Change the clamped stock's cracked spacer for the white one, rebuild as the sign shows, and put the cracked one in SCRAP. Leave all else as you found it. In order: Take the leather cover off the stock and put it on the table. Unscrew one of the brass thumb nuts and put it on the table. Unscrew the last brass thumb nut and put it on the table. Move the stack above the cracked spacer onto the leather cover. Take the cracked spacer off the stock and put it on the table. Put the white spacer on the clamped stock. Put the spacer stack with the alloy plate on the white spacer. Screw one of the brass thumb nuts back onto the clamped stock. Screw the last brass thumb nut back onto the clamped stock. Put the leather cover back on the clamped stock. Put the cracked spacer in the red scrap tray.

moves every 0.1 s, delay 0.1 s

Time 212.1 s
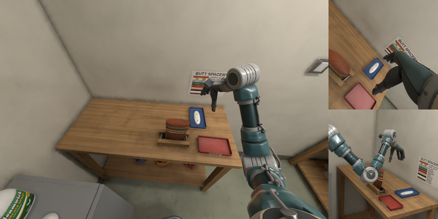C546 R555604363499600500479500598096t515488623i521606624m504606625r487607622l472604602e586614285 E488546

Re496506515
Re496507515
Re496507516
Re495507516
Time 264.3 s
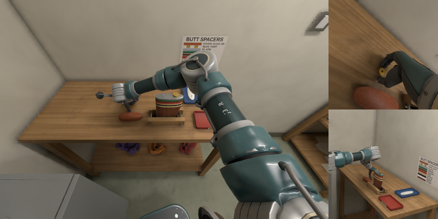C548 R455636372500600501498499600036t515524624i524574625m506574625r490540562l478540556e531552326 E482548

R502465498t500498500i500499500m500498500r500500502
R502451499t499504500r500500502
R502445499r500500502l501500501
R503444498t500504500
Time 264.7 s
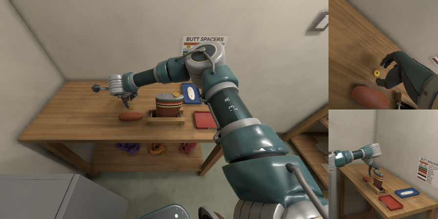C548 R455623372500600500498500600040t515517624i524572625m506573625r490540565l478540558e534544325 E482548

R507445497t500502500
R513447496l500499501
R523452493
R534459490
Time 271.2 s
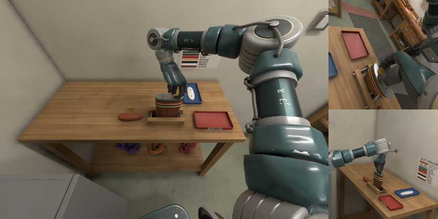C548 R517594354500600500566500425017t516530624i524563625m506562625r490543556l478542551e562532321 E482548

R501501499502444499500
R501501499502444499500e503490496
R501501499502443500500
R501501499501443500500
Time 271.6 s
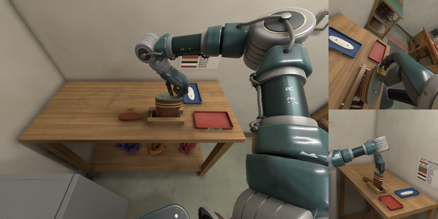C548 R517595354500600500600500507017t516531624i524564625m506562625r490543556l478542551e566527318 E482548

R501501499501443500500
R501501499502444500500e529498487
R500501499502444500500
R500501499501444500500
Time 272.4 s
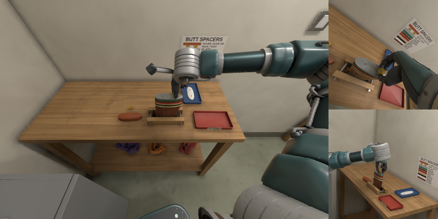C548 R516595354501600500489500599017t514531624i524563625m506563625r490543556l478542551e599534301 E482548

R501500499501458500500t502511497m500492497
R501500499501464500500t502509498m500494498
R502500499501468500500t502508498i499496499m500495498
R501500499501471500500e501502500
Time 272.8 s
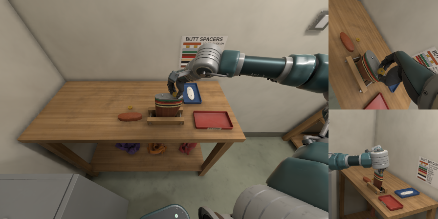C548 R516595354501600500443500582018t514530624i524563625m506562625r490543556l478542551e606539296 E482548

R501500499501475500500t501507498i499497499m500497498
R502500499501485500500t500502500i500499500m500499500
R502501499500494500500t499500500i500501500m500501500
R501500499t499499500i500501500m500502500
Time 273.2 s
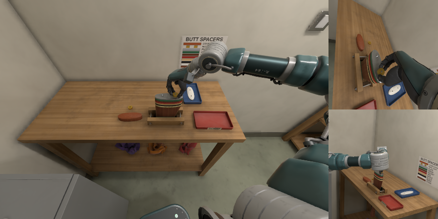C548 R516595354500600501421499562019t515529624i524563625m506563625r490543556l478542551e607541295 E482548

R501500499500502500500t499499500i500502500m500502500
R502500499500511500500t500498500i500503500m500502500
R502500499500520500500t500495500i500506500m500506500r500499501l500499501
R501500498500527501500r500499502
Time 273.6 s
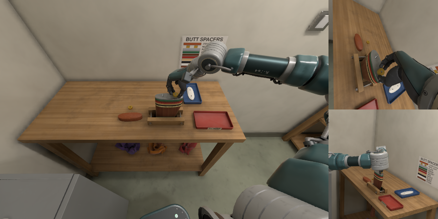C548 R516595354500600500431500573026t514526624i524567625m506566625r490543556l478542551e607541295 E482548

R501501498499530501500t501497500r500498506l501498505
R501501499499535501500r500499504l501499503e481484516
R500501499499540501500i500501500r500497504l501499505
R500500499499545501500r500498503l500499504
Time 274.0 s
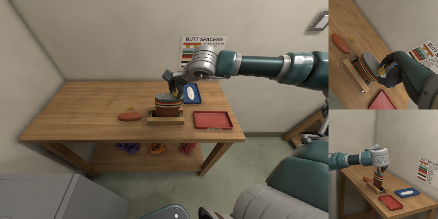C548 R516595354500600500468500595032t515523624i524570625m506570625r490541561l479540555e604538297 E482548

R501501499499550501500r500499503e455476530
R501501499499553501500
R501501499499555501500r500500502l500500501
R501501499499556501500r500501502e443487528
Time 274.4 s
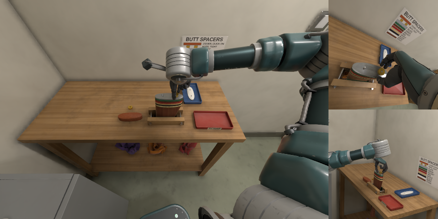C548 R516594354499600501540500592033t515523624i524571625m506570625r491539564l478539559e590529307 E482548

R501501499498556500500
R501501499498556500500
R502502498498556501500e453496515
R502501499499556501500
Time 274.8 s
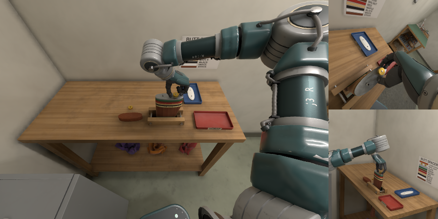C548 R517594354500600501594499533033t515523624i524571625m506570625r491540566l478539559e571526316 E482548

R502499499499556501500e468504510
R502501499499556501500
R502500499499556501500
R502501499500556501500
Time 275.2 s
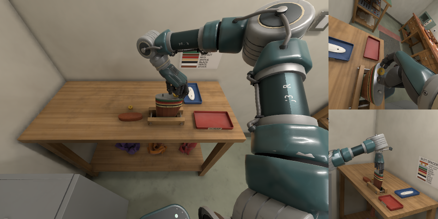C548 R517594354500600500583500444033t515523624i524571625m506570625r491540566l478539559e560527320 E482548

R502500499500556501500e496512505
R502501499500555501500
R502500499500555501500
R503501499499556502500
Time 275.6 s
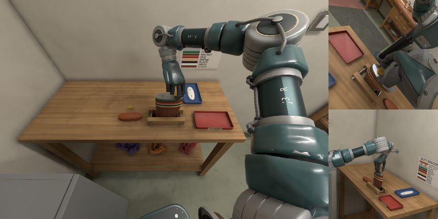C548 R516594354501600501526501403033t515523624i524571625m506570625r491540566l478539559e563530320 E482548

R503501499500556502500
R503500499500555501500
R502500499500555501500
R502501499500555502500
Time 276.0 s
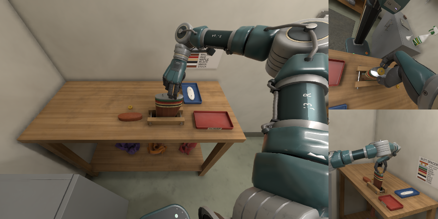C548 R516594354501600500447501415033t515523624i524571625m506570625r491540566l478539559e577532315 E482548

R502501498500554502500e539510479
R502501498501551501500
R502501499501547501500e528508480
R501500499501541502500e522511484
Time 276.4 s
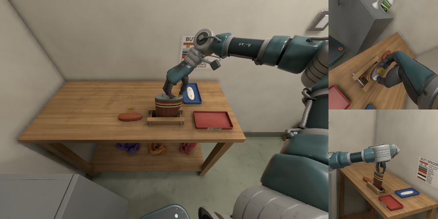C548 R516595354501600500401501485033t515523624i524571625m506570625r491540566l478539559e598535303 E482548

R501500499500535502500t500503500i500498500m501498500
R501500498500531502500t500505500i500496500m501495500
R501501498500526501500t500505500i500496500
R501501498500516501500t500505500i500496500m500495500
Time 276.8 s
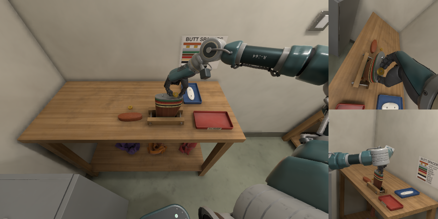C548 R516595354500600500404500527027t515526624i524568625m507567625r491540566l478539559e604537297 E482548

Rt500504500i500496500m500496500
Rt500502500i499500500m499500500
Rt501506498i500499499m499499499r499500499l501500499
R501500499500498500500t501511497i499497499m500497498r500500497l501501497
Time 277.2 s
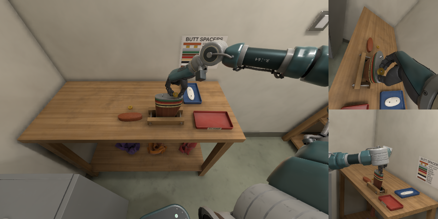C548 R516595354500600500407500536022t515528625i523565625m506564625r491540566l478539559e605536296 E482548

R501500499501489499500t501513496i500496499m500495498r500500497
R501500499501479499500i499496499r500500497
R501501499500471499500t501513496i499494498m500495498r500500497l500500498
R501501499500466499500r500500497l500500498
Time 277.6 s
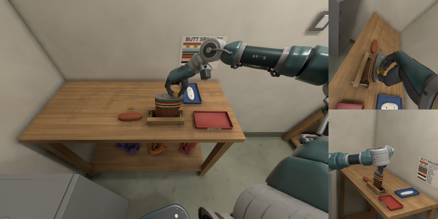C548 R516595354501600501400500509018t516531624i523565625m506563624r490540562l479540556e603538299 E482548

R501501499500460499500t500512497r500500497l500501498
R501500499500455499500i500494499r500500497l500501498
R501501498500450499500l500501498
R501501498500447499500
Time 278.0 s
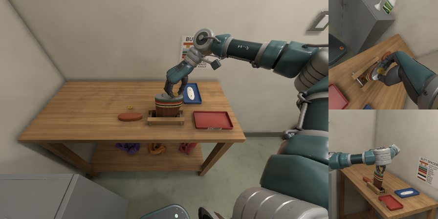C548 R516595354500600501410501456018t516531624i523564625m506562624r490540559l479541553e595539306 E482548

R501501498500445499500r500501498l500501498
R501501498500444498500e446498527
R502500497501444498500
R502500497501444498500m500496499r499501499
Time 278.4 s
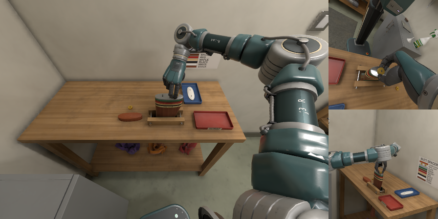C548 R516594354500600500470500405018t515530624i524564625m506562624r491541557l478542551e578539317 E482548

R502501498501444499500e456490512
R502501498501444498500e458479506
R502500498502444498500r500502500e465477502
R502501499502444498500e473478499
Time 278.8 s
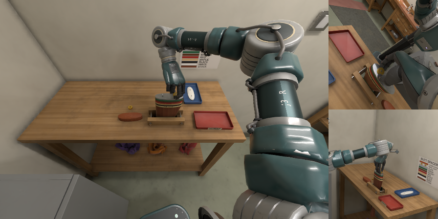C548 R516594353500600500558500418017t516530624i524564625m506561624r490542556l478542551e562531320 E482548

R503501500501444499500t500514496i499493498m499496499
R502501500501443499500e494489497
R502501500502443499500
R502501500502444499500e509491494
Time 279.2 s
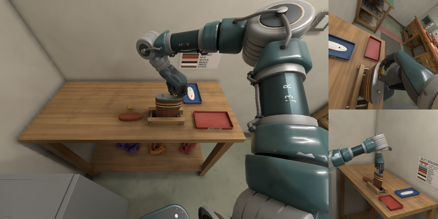C548 R516594353500600500597500477017t515531624i524565625m506562624r490543556l478542551e561526319 E482548

R501501500501444499500
R501502500501444500500
R501502500501445500500
R501501499501445500500
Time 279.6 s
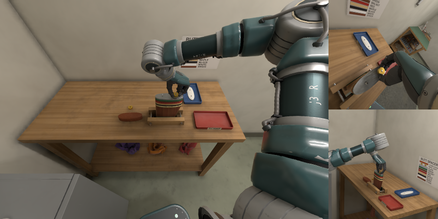C548 R517595354500600500583500555017t514531624i524564625m505562625r490543556l478542551e571523315 E482548

R500501499501444499500
R500501499501445499500
R501501499501446500500
R501501499501448500500t503512497i499492498m501494498
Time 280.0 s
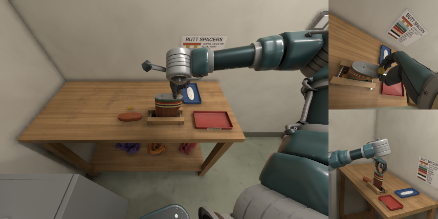C548 R516595354501600500508500600017t513531624i524564625m505563625r490543556l478542551e594530304 E482548

R501501499501453500500e527518482
R501501500501458500500
R501500499501464500500
R501500499500468501500
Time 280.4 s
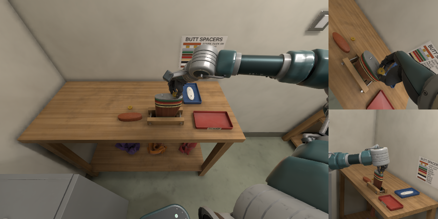C548 R516595354501600501452500588017t514530624i524563625m506562625r490543556l478542551e604536297 E482548

R500501499500472501500
R500501499500476500500t502510498i499495499m500497499
R500500499500485500500t501503499i500499500m500499500
Rt499500500i500501500m500501500
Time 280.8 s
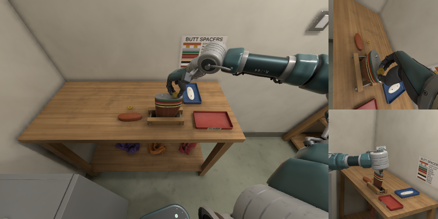C548 R516595354501600501421500562018t515529625i524563625m506561625r490543556l478542551e607540295 E482548

Rt499500500i500502500m500502500
R501500498499502501500t500499500i500503500m500503500
R502500499499511501500i500503500m500503500e493491505
R502500499499521501500t501495499i500506500m500506500r500499501l500499501
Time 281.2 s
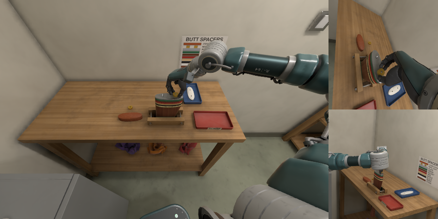C548 R516595354500600500425500566024t514527625i524566625m506564625r490543556l478542551e607540295 E482548

R501500498499527501500t501495499i500504500m500506500r500500503l500500503
R501501498499530500500i500503500r500499504l500499504
R501501499499534500500t501499500r500499503
R500501499500539501500r500497504l501498504
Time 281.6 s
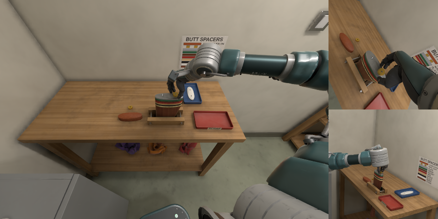C548 R516595354501600500455500589033t514522624i524570625m506570625r490542560l478541554e605537296 E482548

R500501499500546501500r500498504e464477526
R501501499499550501500l501499503
R501501499499553501500r500500502e447476530
R501501499499555501500r500500502l500500502
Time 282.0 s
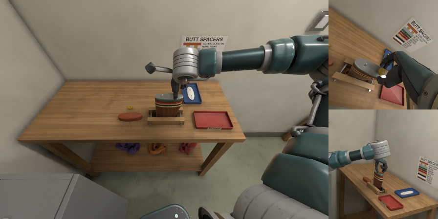C548 R516594354500600501530499595033t515523624i524570625m506570625r490540564l479539558e589527307 E482548

R501501499499556501500r500500502
R501501499498556501500e446493524
R502501498498557501500
R502501498498557501500
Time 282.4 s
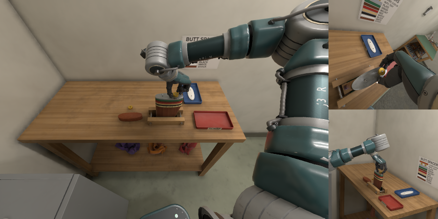C548 R517594354500600501586499552033t515523624i524570625m506570625r490540566l478539560e574523313 E482548

R502501499499556501500e463509515
R502501499499556501500
R502500499499556501500
R502501499499556501500e482513509
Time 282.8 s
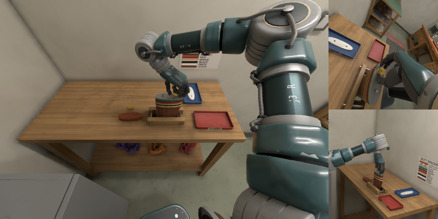C548 R517593354500600500592500462033t515523624i524570625m506570625r490540566l478539560e561527319 E482548

R502501499499555501500
R502500499500555501500
R503500499500556501500
R503501499500556501500e511509500
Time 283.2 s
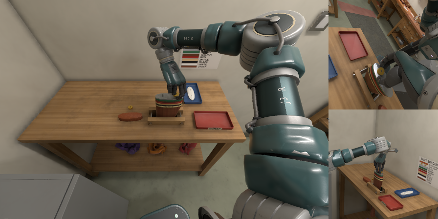C548 R516593354500600501545500411033t515523624i524570625m506570625r490540566l478539560e561530320 E482548

R503501499500555501500
R502500499500555501500
R502501499500556502500e531502489
R502501499500556502500e536504485
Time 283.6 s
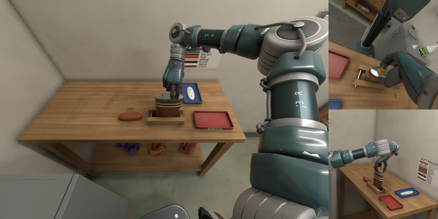C548 R516594354501600500466501406033t515523624i524570625m506570625r490540566l478539560e572532317 E482548

R502500499500555502500
R503500499500553502500e537507479
R502501499501550501500e534510479
R502501498501547501500e529511480
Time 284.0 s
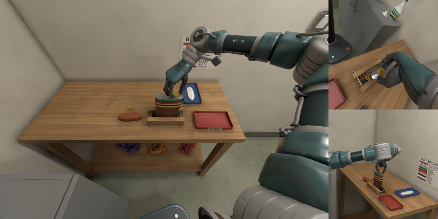C548 R516594354501600499409500459033t515523624i524570625m506570625r490540566l478539560e591533308 E482548

R501501498501541502500
R501500498501536502500t500502500i500498500m500498500e513502488
R501500499500531501500t500505500i500496500m500496500
R501501498500526501500i500496500
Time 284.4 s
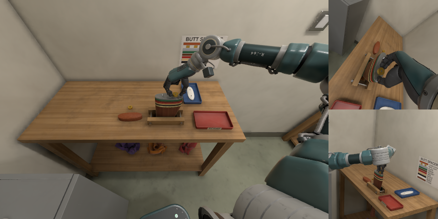C548 R516595354500600500402500522029t515524624i524569625m506569625r490540566l478539560e604536297 E482548

R501501498500516501500t500504500i500496500m500496500
R501500498500506501500t500504500i500496500m500496500
hold
Rt500502500i500499500m499500500
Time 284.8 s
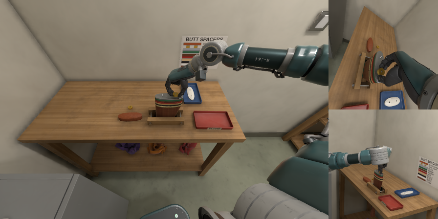C548 R516595354500600500407500536021t515528624i524564625m506564625r490540566l478539560e605535296 E482548

R502501499500498500500t501507498i499498499m500498499r500500498l501500498
R502501499500489499500t501512496i499495498m500496498r500500497
R502501500500479499500t501513496l501500497
R501501500500471499500t500512497i499493498m500494498r500500497
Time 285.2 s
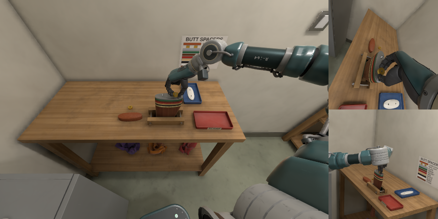C548 R516595354500600500403500526019t516530624i524564625m506564625r490540564l479539558e605536296 E482548

R501500499500466499500r500500497l501500497
R501501499500460499500r500500497
R501501499500455499500r500500497l500500498
R501501499500450499500r500500497l500500498
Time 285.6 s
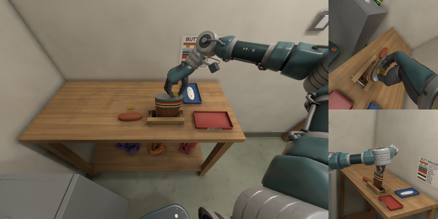C548 R516595354501600500404501473018t516531624i524564625m506563624r490540560l479539555e598538303 E482548

R501501499500447499500
R501501498500445499500t499511496r500501498l500501498
R501501498501444499500e447498527
R501501498501444499500
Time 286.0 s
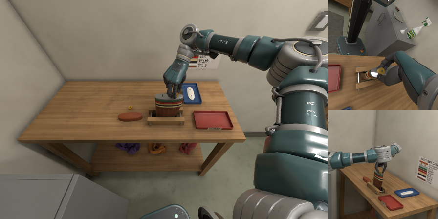C548 R516594353499600500460500408018t516530624i524563625m506563624r491540558l479540552e578539317 E482548

R501500498501444498500t499512497r499501499l500501499
R501501498501444498500e454490513
R501501499501444498500e458479506
R501500499502444498500r500502499l500501499e466480503
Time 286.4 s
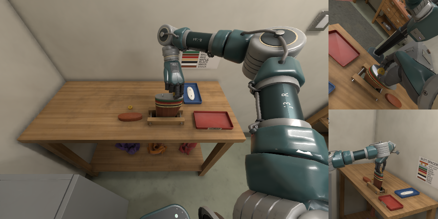C548 R516594353499600500530500405018t516530624i524563625m506563624r490541557l478541552e567536321 E482548

R501501499502444499500
R502501499501443499500
R501501499501443499500
R501501499502444499500
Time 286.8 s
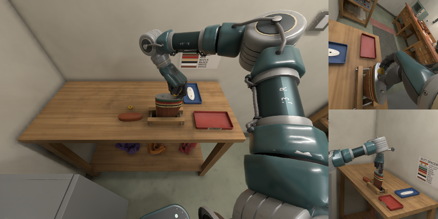C548 R517594353500600499590500457018t516530624i524563625m506563624r490543556l478542551e561530320 E482548

R501501499502444499500t498512496
R501501499502443499500
R500501499502443500500e523495490
R501501499502443500500
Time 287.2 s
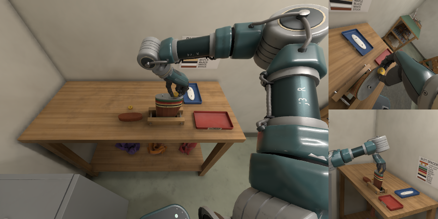C548 R517594354501600500593499536018t515531624i524564625m506564625r490543556l478542551e568527317 E482548

R501501499502443500500
R501501499501444500500
R501501499501445500500e541513479
R501501499502446499500
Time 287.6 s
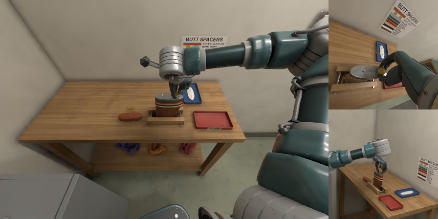C548 R516595354500600499537500593018t514531623i524563625m506564625r490543556l478542551e585529310 E482548

R501501498502448499500
R501501499501453500500
R502500499501458500500t502511497m500493498
R502500499501463500500
